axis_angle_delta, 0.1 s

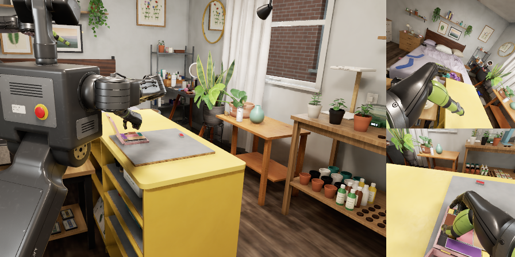R 633 50 59, 41 38 -83, 67 -74 -1, 32, tips 16 14 124, 15 79 125, 6 44 73, -10 40 64, -22 40 58. L 424 285 486, 84 -30 -45, -39 -91 -12, 96, tips 15 12 123, 21 -106 124, 4 -106 125, -13 -107 122, -28 -104 102. Base. Camera -744 -720 511, 92 28 -28, 31 -95 4

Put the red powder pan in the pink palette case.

right position: 0.0 0.1 0.8; gripper: 3.2; thumb: 0.0 0.0 0.0; index: 0.0 0.0 0.0; middle: 0.0 0.0 0.1; ring: 0.0 0.0 0.1; little: 0.0 0.0 0.1
left position: 0.0 0.0 0.0; rotation: 0.77 -0.64 0.07 0.1
base: 0.0 0.0 0.0
